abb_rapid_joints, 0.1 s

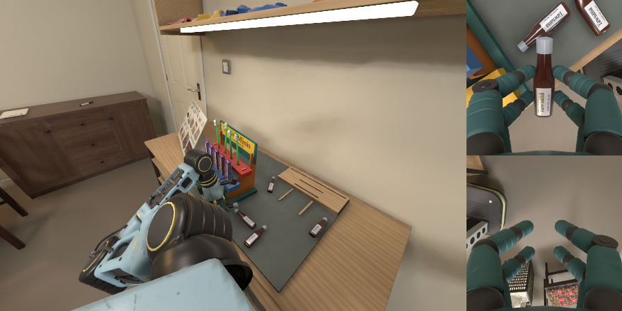R joints 21 115 -20 97 113 -89 72, 363 -527 272, 1 -2 -100, 28 -96 2, 24, tips 19 -20 131, 19 20 131, -19 20 131, -19 -20 131. L joints -47 16 72 135 69 -103 46, 183 480 99, 28 -8 -96, -32 -95 -1, 17, tips 18 16 130, 19 -17 130, -19 -20 130, -19 19 131. Torso joints 665. Base. Head 70 34. Camera 81 83 604, 28 78 -56, 94 -34 0
T_ROB_R: MoveAbsJ [20.7,115.1,-19.9,97.3,112.6,-88.9,72.4], vmax, fine, tool0;
T_ROB_R: g_MoveTo 23.9;
T_ROB_R: Set_thumb [18.7,-20.0,130.7];
T_ROB_R: Set_index [18.6,20.1,131.2];
T_ROB_R: Set_middle [-18.6,19.9,130.9];
T_ROB_R: Set_ring [-18.6,-20.3,130.6];
T_ROB_L: MoveAbsJ [-46.9,16.0,72.1,135.0,69.3,-103.4,45.8], vmax, fine, tool0;
T_ROB_L: g_MoveTo 16.6;
T_ROB_L: Set_thumb [18.4,16.0,130.0];
T_ROB_L: Set_index [18.6,-16.8,130.1];
T_ROB_L: Set_middle [-18.6,-19.9,130.4];
T_ROB_L: Set_ring [-18.6,18.7,131.0];
Set_torso [664.7];
Set_base [0.0,0.0,0.0];
Set_head [70.2,34.1];

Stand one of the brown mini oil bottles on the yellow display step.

T_ROB_R: g_MoveTo 24.1;
T_ROB_R: Set_index [18.6,20.2,131.1];
T_ROB_R: Set_ring [-18.6,-20.9,130.6];
T_ROB_L: MoveAbsJ [-44.4,10.7,78.8,133.1,73.1,-101.1,45.7], vmax, fine, tool0;
T_ROB_L: g_MoveTo 1.6;
T_ROB_L: Set_thumb [18.4,6.0,126.5];
T_ROB_L: Set_index [18.6,-0.3,123.1];
T_ROB_L: Set_middle [-18.6,0.6,122.4];
T_ROB_L: Set_ring [-18.6,-2.2,122.0];
